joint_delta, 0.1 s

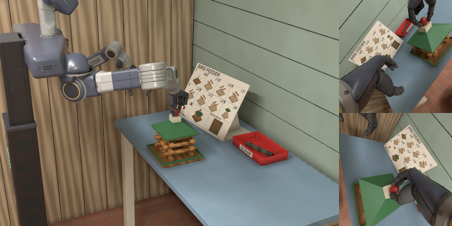R joints 39 103 -106 94 93 -37 13, 530 -82 214, 0 -1 -100, 72 69 -1, 18, tips 15 31 124, 24 63 125, 6 65 125, -10 42 56, -22 42 51. L joints 56 58 -71 119 49 -87 27, 456 163 226, 0 0 -100, -94 35 0, 60, tips 15 -9 124, 24 -84 126, 6 -85 126, -10 -40 66, -21 -39 59. Torso joints 601. Base. Camera -254 -1771 1021, 38 84 -40, 91 -41 1

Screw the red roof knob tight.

R480508501542320444811485t503517495i498491497m500490496r500501500l500500500 L500500499500499500500500t500501500i500500500m500499500r500500500l500500500 B500500500
